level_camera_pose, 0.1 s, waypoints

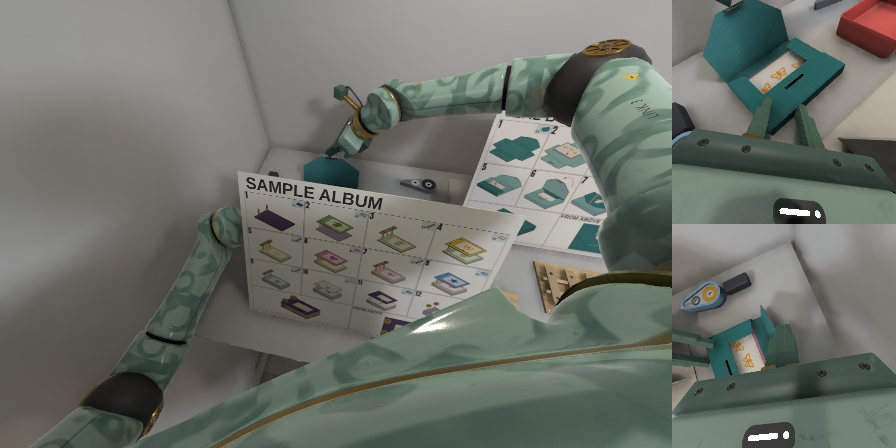R -14 450 513, -58 78 25, 38 -2 93, 0. L -84 517 357, 62 55 56, 50 27 -82, 34. Base. Camera 543, 0 85 53, 100 0 0
R497612378442578525538498593000 L479629339562555556550527418034 B500500500

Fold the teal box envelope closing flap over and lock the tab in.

R497613371438577516525500597001 L479632339561558554550525417032
